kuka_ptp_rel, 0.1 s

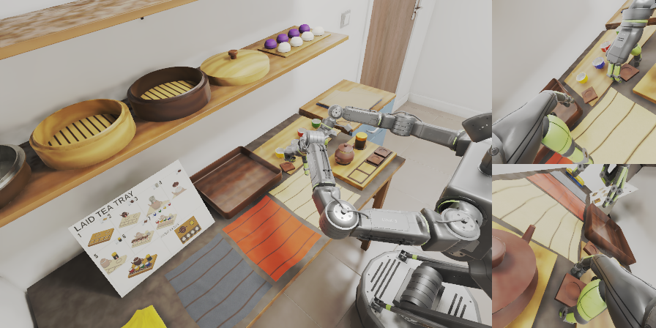R joints 80 15 -64 48 93 -74 -48, 629 -57 21, 1 1 -100, 27 96 1, 66, tips 15 6 124, 24 87 125, 6 88 125, -10 40 66, -22 39 60. L joints 102 41 -86 87 82 -69 28, 589 170 144, 0 0 -100, -94 34 0, 96, tips 15 12 123, 24 -106 124, 7 -106 126, -10 -40 66, -22 -39 59. Torso joints 243. Base. Camera 95 903 939, 56 -51 -66, -73 -67 -11

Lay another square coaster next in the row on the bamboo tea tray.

R: PTP_REL {A1 -0.11, A2 0.00, A3 0.00, A4 0.00, A5 -0.04, A6 0.08, A7 -0.05}
R: GRIP(66.6)
